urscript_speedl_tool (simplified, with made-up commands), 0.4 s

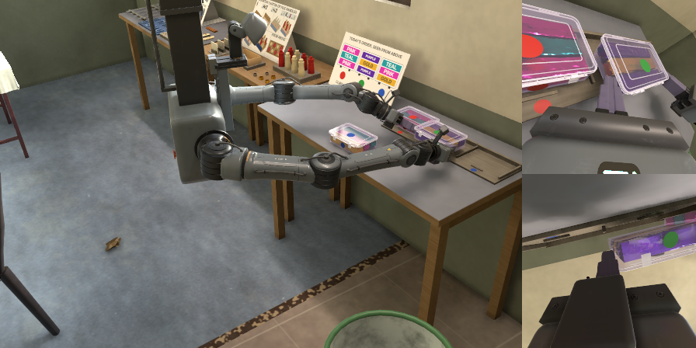R 625 991 1648, 74 31 60, -62 -4 78, 0. L 535 994 1819, 85 47 -24, -3 -40 -92, 0. Base. Camera 1857, -4 54 84, 100 6 0

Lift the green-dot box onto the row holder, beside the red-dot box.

right: speedl(in_tool([0.020, -0.005, 0.030, -0.06, 0.02, -0.02]), a=5)
right: rq_move(255)
left: speedl(in_tool([-0.017, -0.015, 0.019, 0.05, 0.02, -0.03]), a=5)
left: rq_move(255)
set_base([0.000, 0.000, 0.000])
